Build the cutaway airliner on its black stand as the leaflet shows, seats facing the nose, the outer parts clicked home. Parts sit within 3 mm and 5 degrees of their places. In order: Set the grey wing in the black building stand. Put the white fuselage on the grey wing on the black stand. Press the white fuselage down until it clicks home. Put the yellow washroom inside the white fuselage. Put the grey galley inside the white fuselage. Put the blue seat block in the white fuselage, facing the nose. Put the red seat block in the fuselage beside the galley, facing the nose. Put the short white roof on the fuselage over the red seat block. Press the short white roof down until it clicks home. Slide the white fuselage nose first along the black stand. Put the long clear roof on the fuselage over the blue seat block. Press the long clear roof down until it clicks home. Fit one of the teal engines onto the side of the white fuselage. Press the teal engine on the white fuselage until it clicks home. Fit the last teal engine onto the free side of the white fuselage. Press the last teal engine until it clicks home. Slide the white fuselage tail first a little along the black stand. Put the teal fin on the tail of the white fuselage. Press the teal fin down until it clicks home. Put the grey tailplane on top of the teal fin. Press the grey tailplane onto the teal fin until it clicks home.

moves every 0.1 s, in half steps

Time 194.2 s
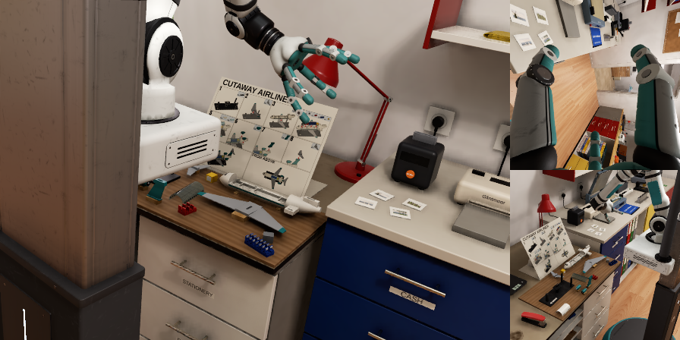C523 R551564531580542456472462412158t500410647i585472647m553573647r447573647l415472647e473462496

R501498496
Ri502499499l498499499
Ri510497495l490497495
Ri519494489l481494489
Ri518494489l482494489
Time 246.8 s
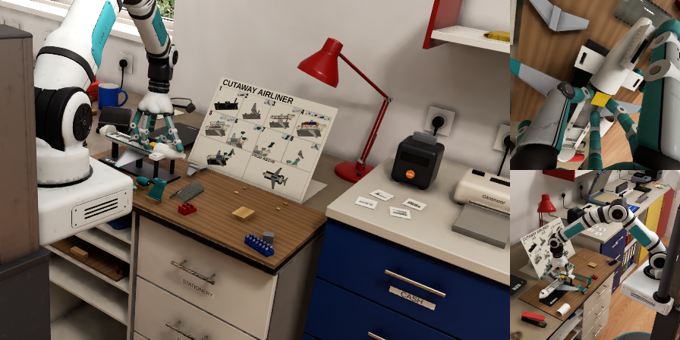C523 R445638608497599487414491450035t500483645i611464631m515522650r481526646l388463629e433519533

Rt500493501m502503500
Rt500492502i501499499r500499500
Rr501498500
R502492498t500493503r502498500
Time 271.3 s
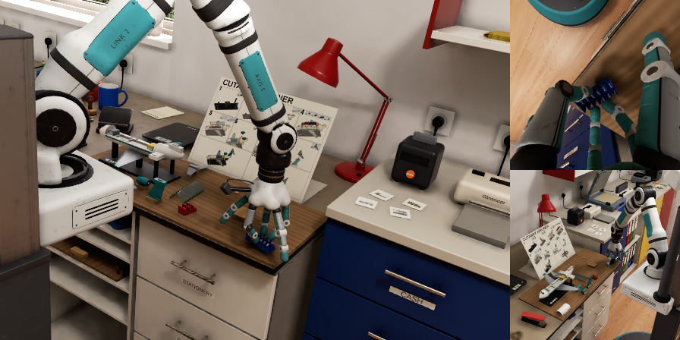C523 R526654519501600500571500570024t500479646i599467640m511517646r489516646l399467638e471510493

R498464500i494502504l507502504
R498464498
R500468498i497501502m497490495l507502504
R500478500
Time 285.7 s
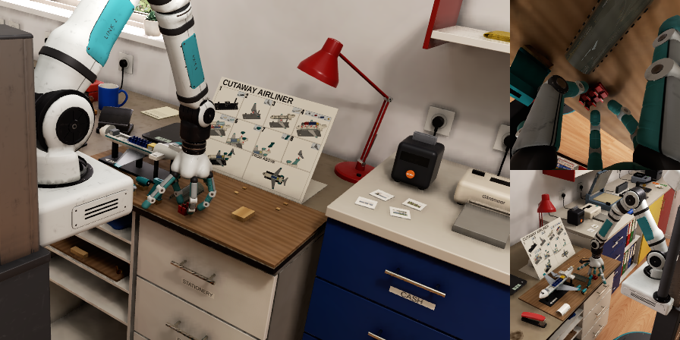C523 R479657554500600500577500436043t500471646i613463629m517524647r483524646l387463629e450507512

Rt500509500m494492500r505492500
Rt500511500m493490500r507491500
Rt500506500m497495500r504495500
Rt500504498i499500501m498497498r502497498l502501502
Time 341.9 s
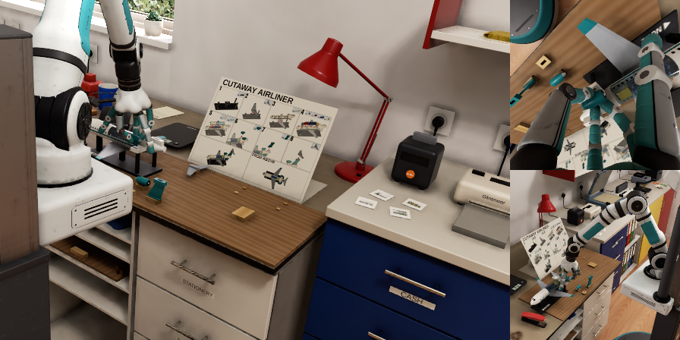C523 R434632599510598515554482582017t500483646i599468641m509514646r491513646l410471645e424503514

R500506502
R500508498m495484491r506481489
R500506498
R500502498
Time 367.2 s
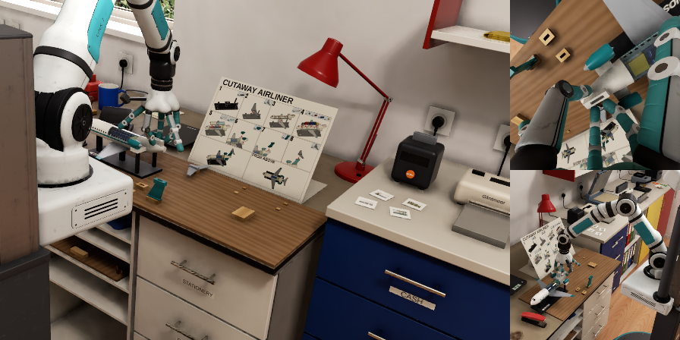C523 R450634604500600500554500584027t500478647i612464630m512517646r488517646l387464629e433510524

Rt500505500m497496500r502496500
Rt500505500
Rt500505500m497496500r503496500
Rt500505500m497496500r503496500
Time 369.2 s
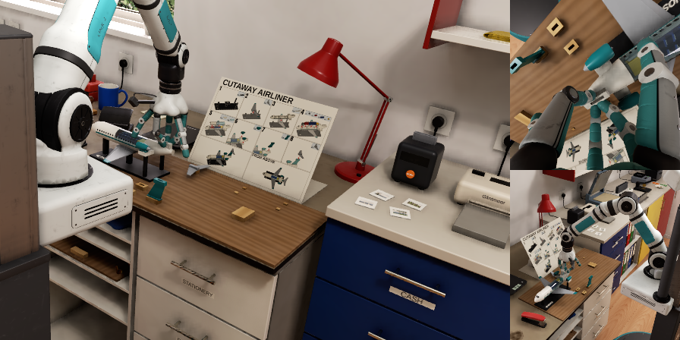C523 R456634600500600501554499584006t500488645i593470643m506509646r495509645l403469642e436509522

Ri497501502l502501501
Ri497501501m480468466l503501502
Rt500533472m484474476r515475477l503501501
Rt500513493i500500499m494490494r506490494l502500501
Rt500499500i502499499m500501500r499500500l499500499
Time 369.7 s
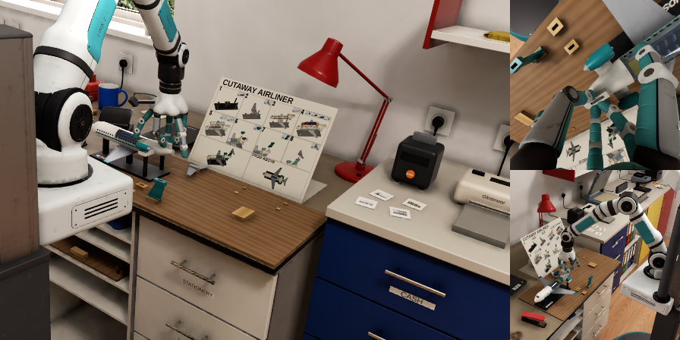C523 R456634600500600501554499584008t500488646i590471645m506510646r494510646l409470644e436509521

hold
Rt500499499m500500499r500500499
Rm500500499r500500499
Rt500498499m501501499r498501499
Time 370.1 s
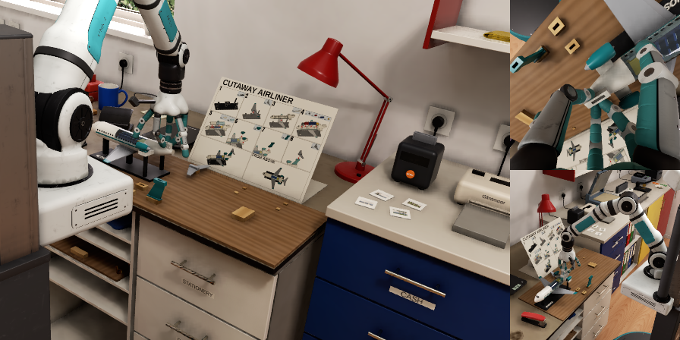C523 R457634600500600501554499584012t500485646i592470644m508512647r493512646l407470643e436509521

Rt500494500i507498496m503505499r495504500l493497496
Rt500493500i513496492m504506499r494505500l487495492
Rt500496501i513496492m504505500l485495490
Ri512496491m502502501r498502501l488496491
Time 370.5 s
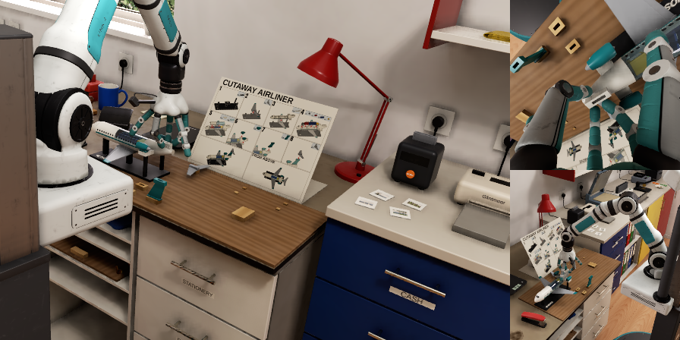C523 R457634600500600500554500584025t500479646i603466637m512517646r488516646l395466636e436509521

R500492498i510497492l492497493
R500484498l495498495
R500474498i505498496l497499497
R501470494
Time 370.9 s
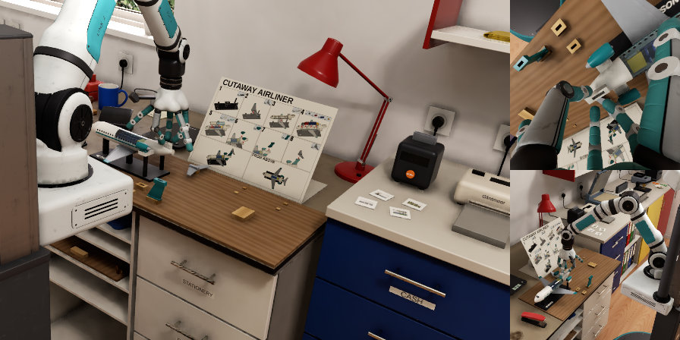C523 R457630600500600501554499584025t500480647i612463630m512517647r488517647l388463630e435508520

R502474476502500498500
R502482456509500497500l499500499
R500490439517500495500
R502496431521500494500
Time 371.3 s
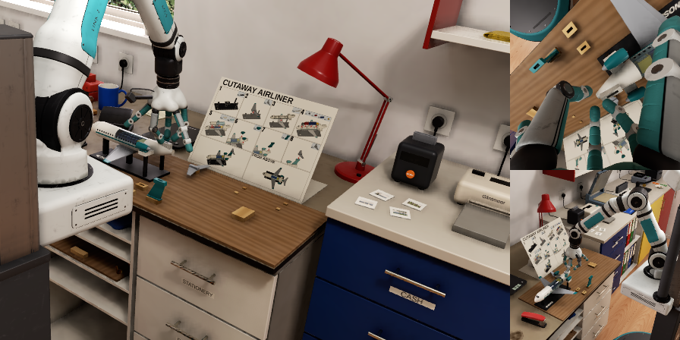C523 R457627590503600509554490583025t500480647i612463630m512517647r488517647l388463629e433501510

R501500421517498495500
R503504413
R504506416494500501500
R503510423483500505500
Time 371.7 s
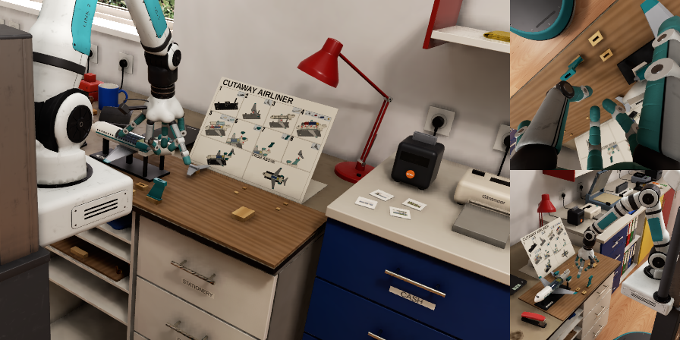C523 R457628572504599511554488584025t500480647i612463630m512517646r488517647l387463629e431495497

R503518436479500506500
R503522450481500507500
R502526466
R501526482496500501500
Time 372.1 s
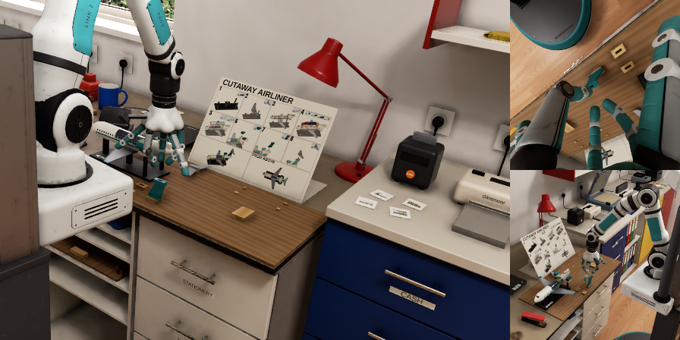C523 R458634563500600501554499584025t500480647i612463630m512517646r488517647l387463629e433496498

R501516492
hold
hold
hold
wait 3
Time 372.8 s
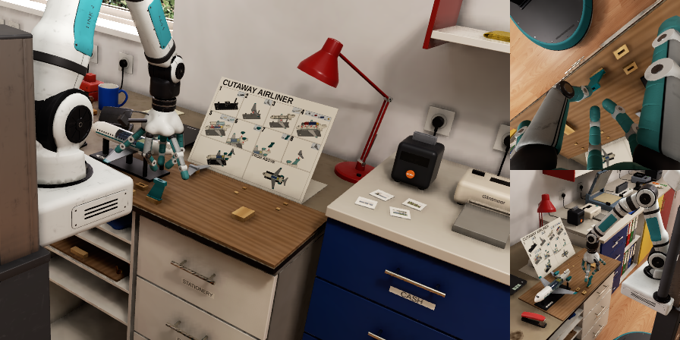C523 R458635563500600500554500584025t500480647i612463630m512517646r488517647l387463629e433497499

R501512496t500498500m501501500r499502500
R501526496500498500500
R499534496
R500536498
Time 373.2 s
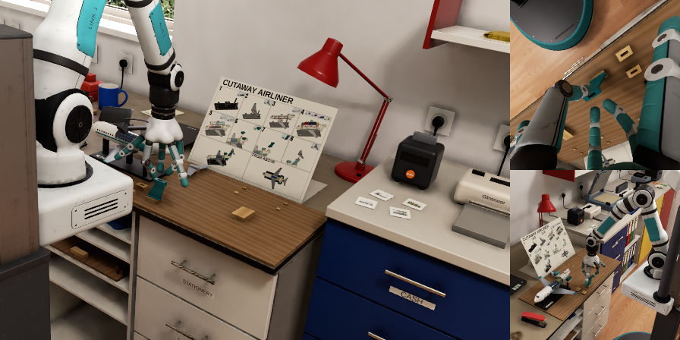C523 R458641563500600500553500585028t500478647i612463630m513518646r487518647l387463629e435498503

R500530498
R500522498
R500512498
R500506498
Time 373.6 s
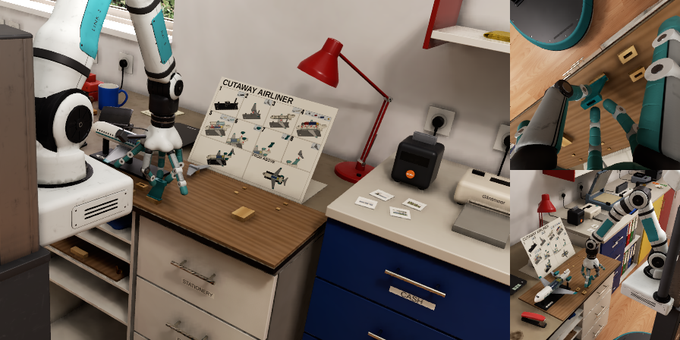C523 R458646563500600500553500585029t500478647i612463630m513518647r487518647l387463629e436500507

R500502498
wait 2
Rt500502500m499499500r501499500
Rt500505500m497496500r503496500
hold
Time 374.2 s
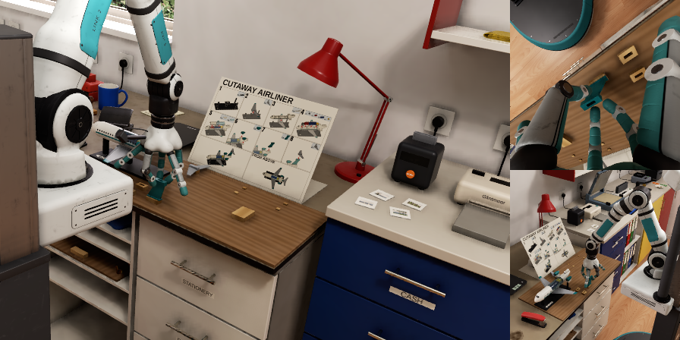C523 R458646563500600500553500585026t500479647i612463630m512517647r488518647l387463629e436501508

Rt500505500m497496500r503496500
Rt500505500m497496500r503495500
Rt500505500m497496500r503496500
Rt500505500m497496500r503495500
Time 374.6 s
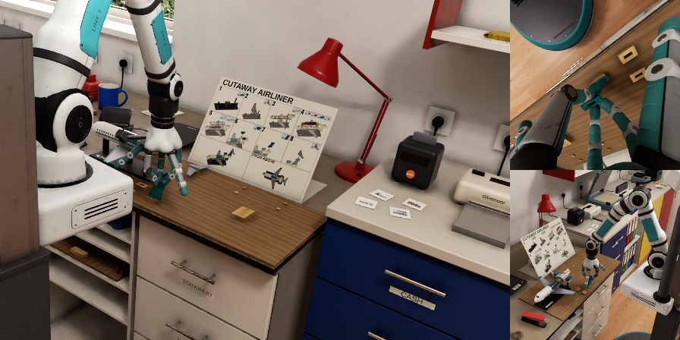C523 R458646563500600500553500585014t500486647i612463630m509512647r491513647l387463629e436501508

Rt500501500m497495500r503495500
Rt500505497m497496497r503496497l500500501
Rt500515490i498501502m492489491r508489491l503501503
Rt500525482i495502505m488483485r512483485l506502505
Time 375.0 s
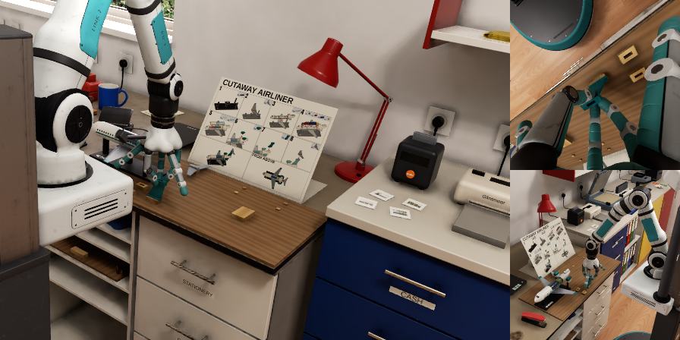C523 R458646563500600500553500585009t500487647i612463630m507510646r493510647l388463629e436501508

Rt500526482i493503506m488482485r513482485l506502505
Ri493503506r512482486l506502505
R501494496t500524483i494502505r511482486l506502505
R501488496i494502505l506502505
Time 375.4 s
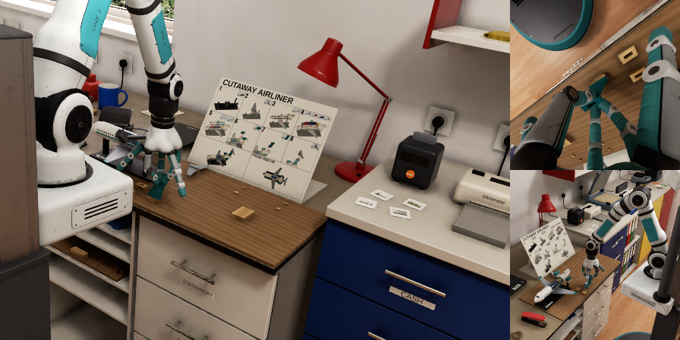C523 R458646563500600500553500585008t500488646i605466636m506510646r494510646l395466635e436500507

R500482498i494502504l506502504
R500476498i496501502m490481486l506502504
R500468498l506502504
R500464498i496501502l507502504
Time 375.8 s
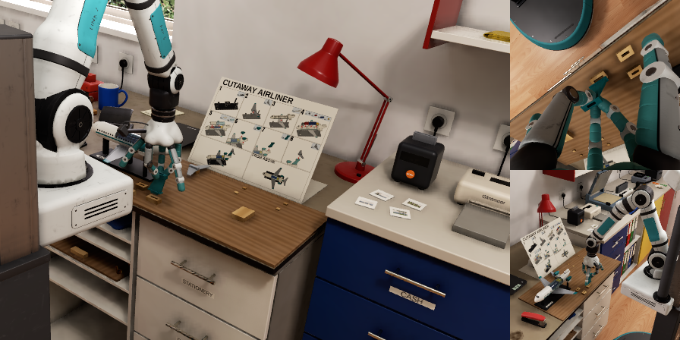C523 R458641563500600500553500585008t500488646i599468640m506510646r494510646l402468640e435498504

R500466498i493502504l507502504
R500472498
R500484498i494502503r510481486l504501502
hold
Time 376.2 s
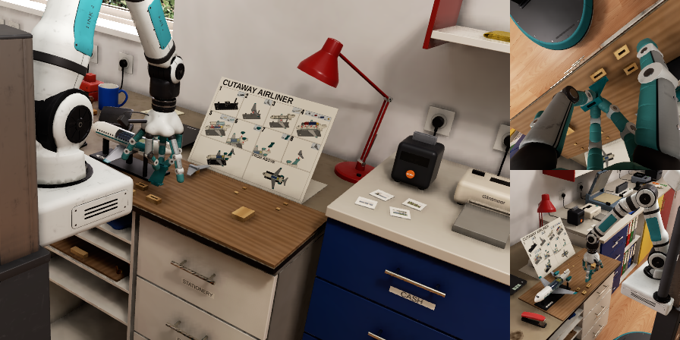C523 R458636563500600500553500585008t500488646i592470644m506510646r494510646l408470644e433497500

R500498498
Ri498501501l502501501
R500496500
R500484510502500498500
R500468524506500499500
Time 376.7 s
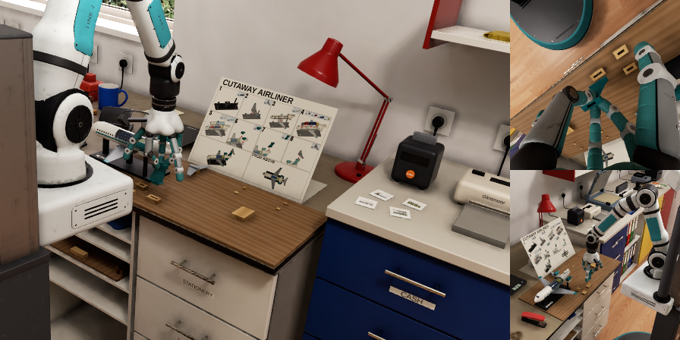C523 R458634564500600501553499585008t500488646i590471645m506510646r494510646l411471645e433496499

R499458542515500496500
R499454555521500494500
R500446569517500493500m491481486
R500440579511502498500
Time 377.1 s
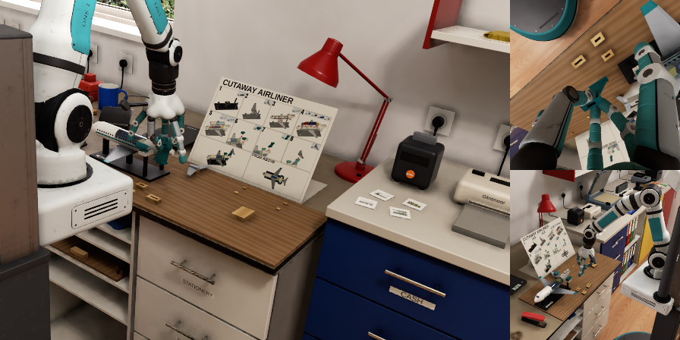C523 R458624576504599512553487584008t500488646i589471645m506510646r494510646l411471645e430495496

R500444581495502503500
R502452580484500507500
R502466571481500507500m491480486r509480486
R502482557485500505500
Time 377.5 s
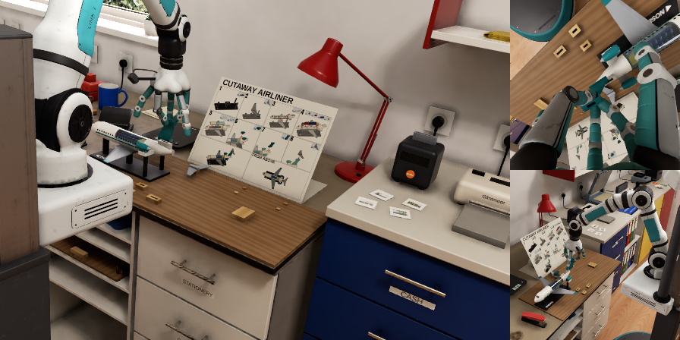C523 R458614594501600504554496584008t500488646i589471645m506510646r494510646l411471645e432500507

R500500535491500503500
R499512516
R499510504
hold
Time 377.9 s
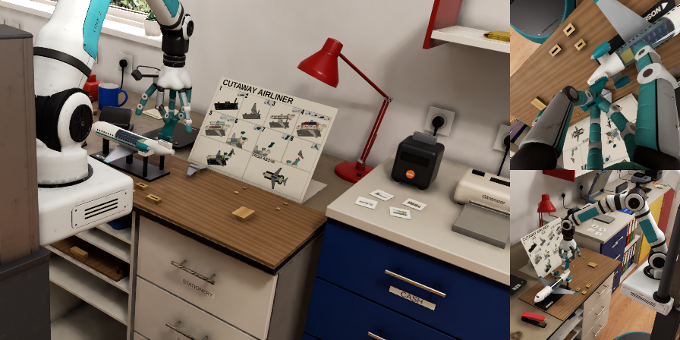C523 R458616599500600500554500584008t500488646i589471645m506510646r493510646l411471645e434503513

hold
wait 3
R500500498m492480486r508480486
R500502500500500502500
R500508500
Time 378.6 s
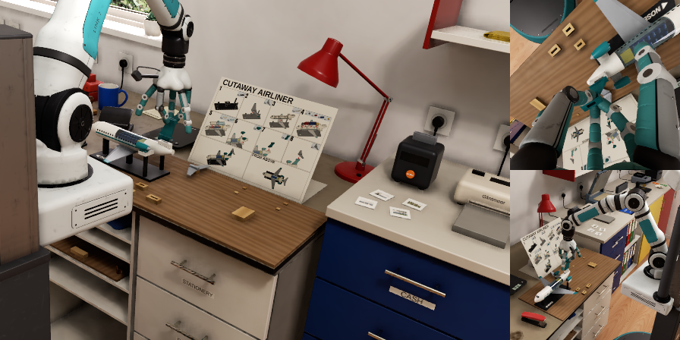C523 R457616599499600500554501584008t500488646i589471645m506510646r493510646l411471645e434503514

R500510498
R501508496
R501504496
R500502498
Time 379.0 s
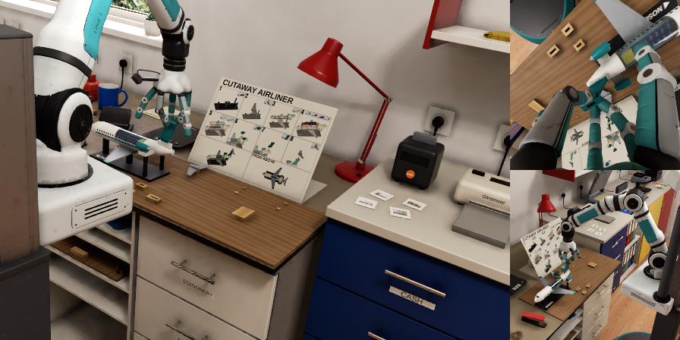C523 R457618599499600500554501584008t500488646i589471645m506510646r493510646l411471645e434504515

hold
R500500498
R499500494m493479486
R499500496
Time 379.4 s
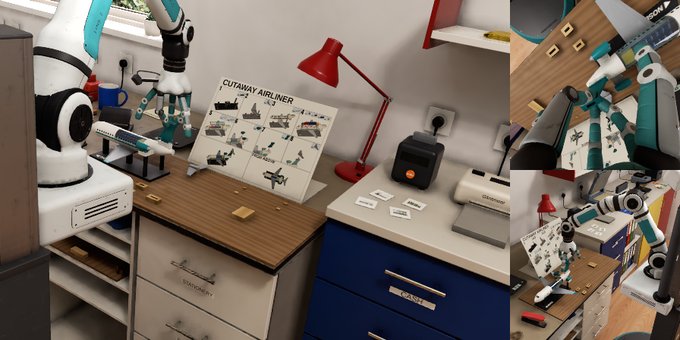C523 R457619599499600500554501584008t500488646i589471645m506510646r493510646l411471645e434504515

R500502498
R500504498
R500504498
hold
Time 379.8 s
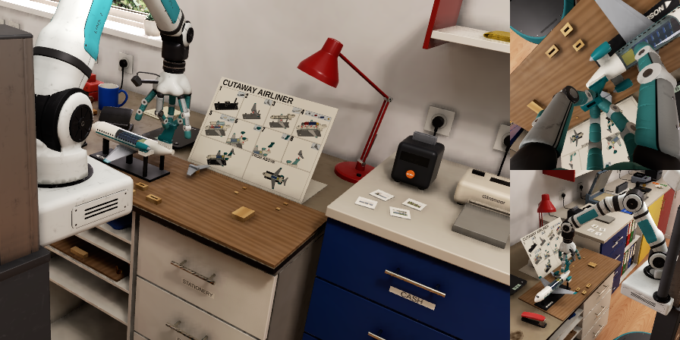C523 R457620599499600500554501584008t500488646i589471645m507510646r493510646l411471645e434504515

hold
Rt500519487m493485490r507485490
Rt500507496m498494497r502494497
Rt500499500m501500500r499500500
Rm501501500r500501500
Rr500501500
Rt500500499r499501499
Rt500497499m502502499r498502499
Rt500493500i508497496m505506500r495505500l492497496
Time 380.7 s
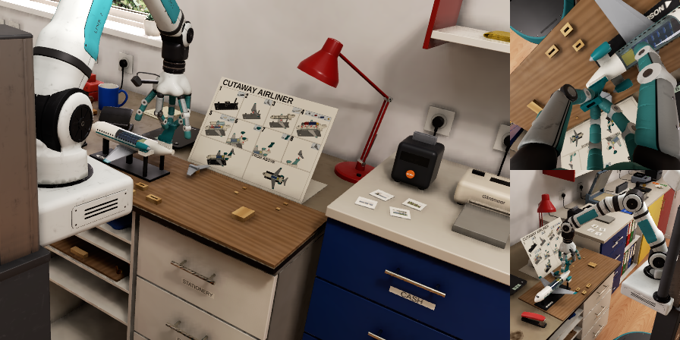C523 R457620599499600500554501584013t500485646i589471645m508512646r492512646l411471645e434504515

Rt500492500i514495491m506507500r495506500l487496492
Rt500495501i518494488m504505501r496504501l482494488
Ri513496491m502502501l485495489
R501490496i509497493l489497492
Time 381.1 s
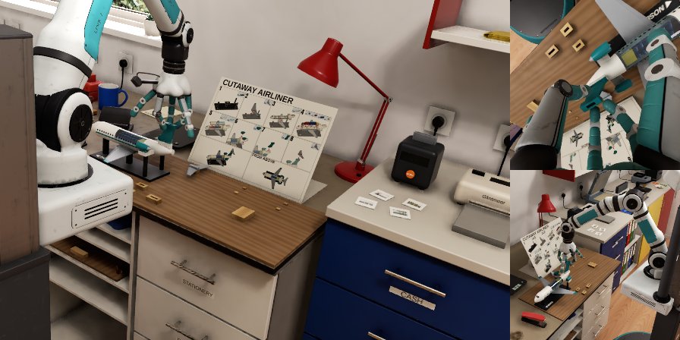C523 R457620599499600500554501584027t500478646i606466635m513518646r487517646l395466635e434504515

R501484496t500501500i507498495l493498494
R500480498500500498500
R500480498l498499498
R500486498502498498500i501499499
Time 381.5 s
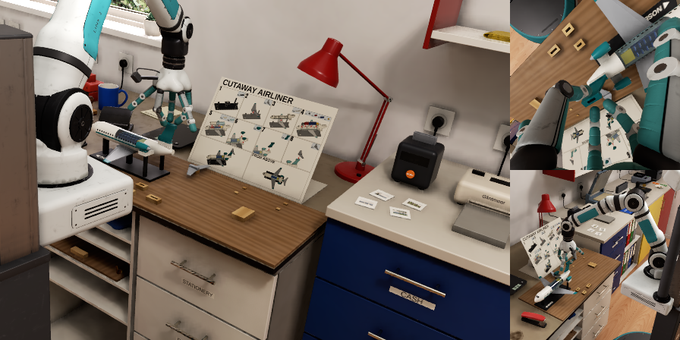C523 R457617599500600500554500584027t500479646i612464630m513518647r487517646l388464630e434503514

hold
hold
R500498498
Rt500501500m499499500r501499500
R500494498t500504500m497496500r503497500
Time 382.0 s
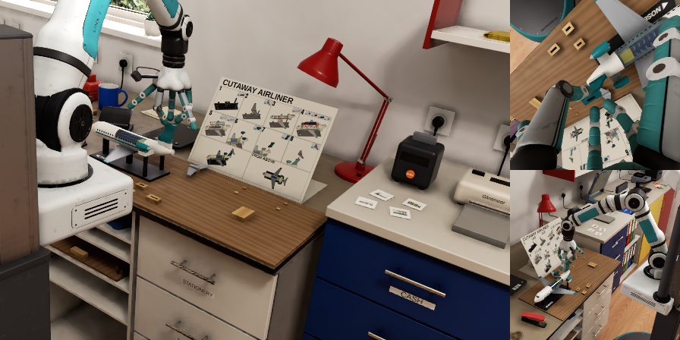C523 R457616599500600500553500585026t500479646i613463629m513517647r487517646l387463629e434503513

R498490498t500504500
R498492500t500504500m497496500r503496500
R498498500t500504500m497496500r503496500
R498500500t500504500m497496500r503496500
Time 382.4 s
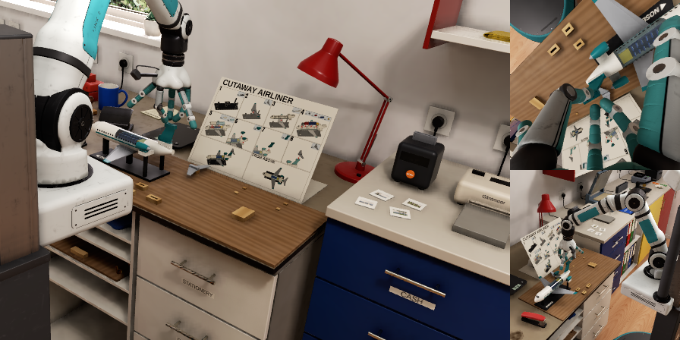C523 R457615600500600500553500585015t500485646i613463629m509513647r491513647l387463629e434503513

Rt500504500m497496500r503496500
R498500498t500505500m497496500r503496500
Rt500503498m498497498r502497498
R500504498t500511494i498501502m493491494r506491494l504501504
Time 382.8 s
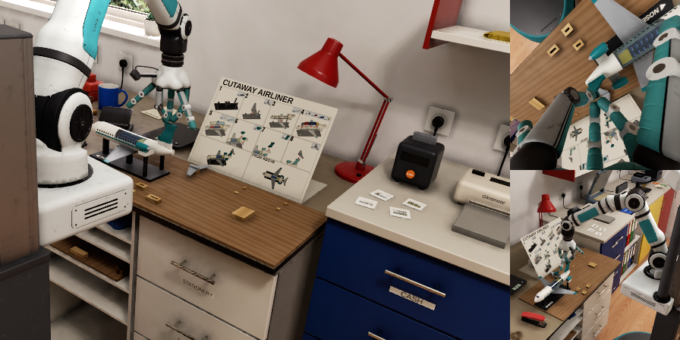C523 R457616600500600500553500585006t500490645i612463629m507508646r493509646l387463629e433503513

R501506496t500501500i500501500m499499499r501499499l500500499
R501510496t500507496i499501501m494493495r506494496l502501502
R501512496t500508495i494502505m493493495r507493495l505502505
R501518496t500504498m496497498r504497498l507502506
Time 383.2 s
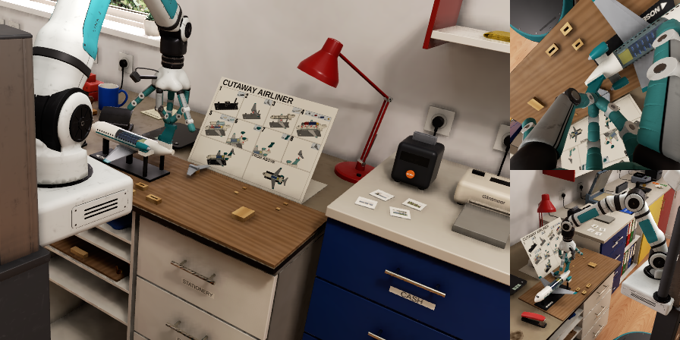C523 R457617600500600501553499585000t500494643i609465632m506504644r494504644l392465634e434503514

R501524496i494502505l504501503
R499530496t500504498i494502505m496498498r505498498l501500501
R499532496m495497498
R499534496t500505497i497501502m495497497r505497497
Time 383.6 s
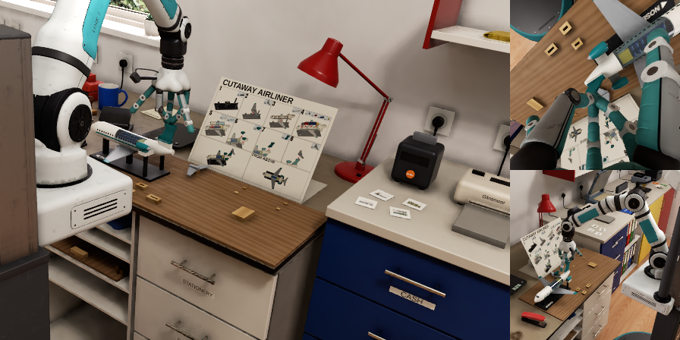C523 R457617600501600502553498585000t500494643i603467638m506504644r494504644l395466636e434504515

Rt500506497i499500500m494496497r506496497
Rt500507496
Ri498501501m493495496r507495496
R499532496t500508496
R499522496t500502498i501500499m497499498r504500498l498500498
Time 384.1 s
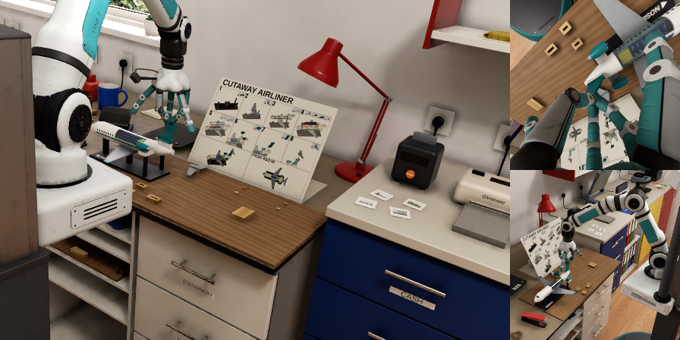C523 R457617600501600502553498585000t500494643i601468639m506504644r494504644l395466636e434504515

R499510496t500491502i508497494m503508502r498508502l496499497
R499496496t500484503i512496491m507514503r494514503l493498493
R499482496t500484504m508515504r493515504l492497492
R501470496m507513503r492514503
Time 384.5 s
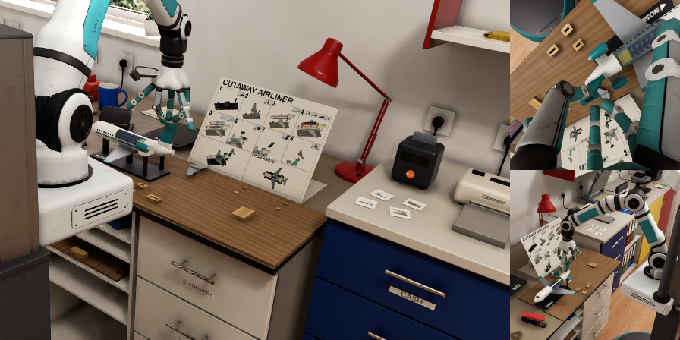C523 R456615600500600500553500585024t500479646i612464630m512516646r488516646l392465633e433503514

R501466496m503505501r496505501l493498494
R501478496m501501500r499501500
Rl496499496
hold
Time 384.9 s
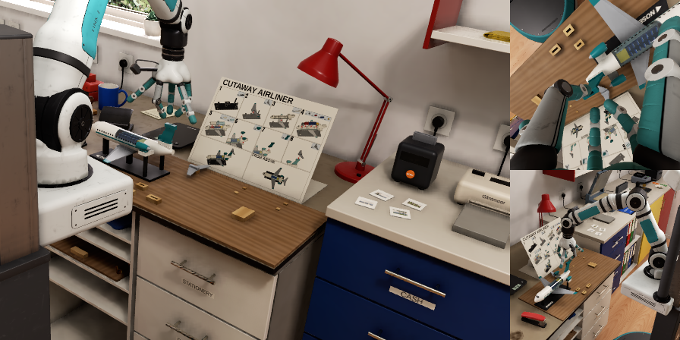C523 R457611600500600500553500585031t500477647i613463629m514519647r486519646l389464631e433502512

Rl498499498
Rt500499500
Rt500490503m505507503r495507503
Rt500469507m518525507r482525507
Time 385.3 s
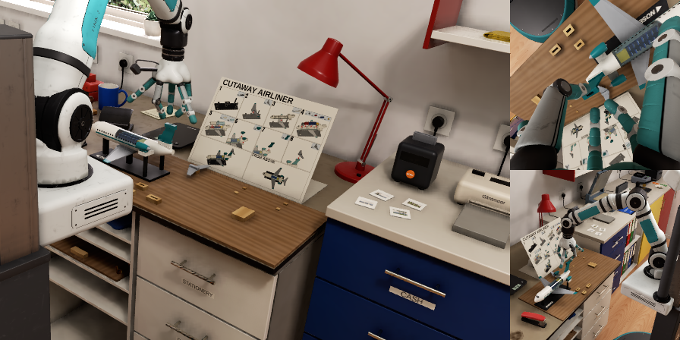C523 R457612600500600500553500585039t500472648i613463629m516522648r484522648l387463629e433502512

Rt500448504m531543504r469543504l500500499
Rt500447497m534546497r466546497l501500500
Rt500461493m524533493r476533493
Rl497499497
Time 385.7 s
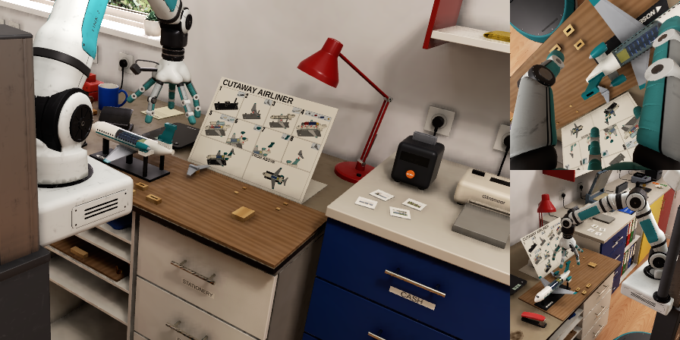C523 R457612600500600500553500585154t500414648i613463629m550568649r450568648l391464632e433502512

Rm505507497r495507497l496499496
Rl496499496
hold
R500494498t500506500m499499500r501498500l498499498
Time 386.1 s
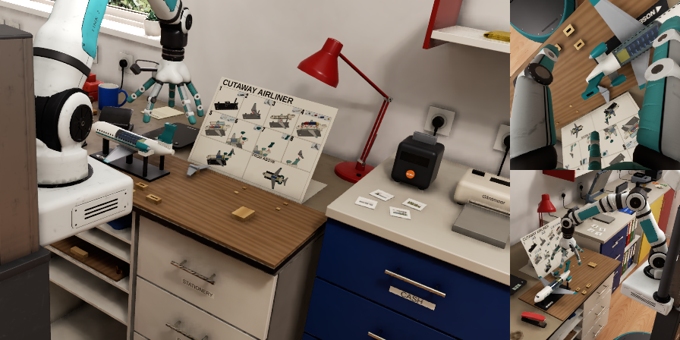C523 R457612600500600500553500585158t500410646i613463629m553573647r447573647l390464632e433502512

R500480498500492500500t500512500m497496500r504495500
R502464498502480498500t500513500m495493500r505493500l497499497
R504454499507466497500t500510500m494492500r506492500
R508450503511456496500t500507500m494491500r506492500
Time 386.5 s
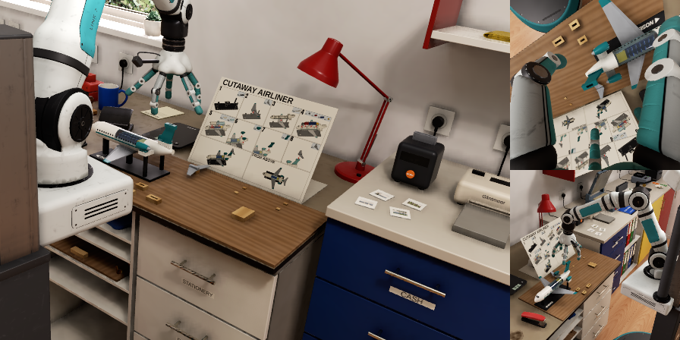C523 R457604600501600504536496593140t500424647i613463629m547564647r453564647l390464631e432500509

R514458511514450492500m494491500r506491500
R519470518518448489500t500504500m494491500r507491500
R523490520520448487500t500504500m494491500r507491500
R523506520521450485500t500506500m493491500r507491500
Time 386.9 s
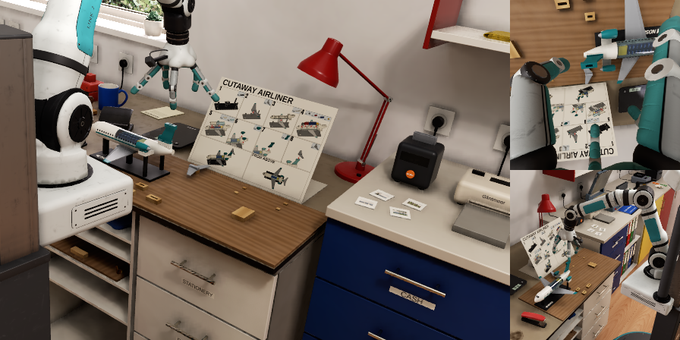C523 R462599605506598519497482598119t500430647i613463629m540554647r461554647l390464631e432498504

R523518520520450481500t500507500m493491500r507491500
R521522518518450479500t500507500m493491500r507491500
R521526518514446478500t500507500m493491500r507491500
R521528518508444475500t500508500m493491500r507490500
